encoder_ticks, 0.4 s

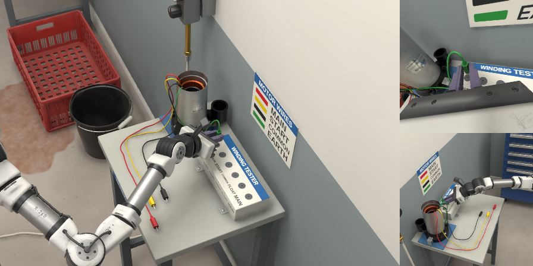R joints 53 67 -85 106 -129 40 20, 882 125 113, 71 53 -46, 60 -80 0, 14. Torso joints 615. Camera 549 -1136 1547, 15 66 -74, 98 -19 2
2651,2814,1084,3252,584,2503,2277,14,615

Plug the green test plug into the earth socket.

2651,2805,1079,3252,573,2500,2278,0,615
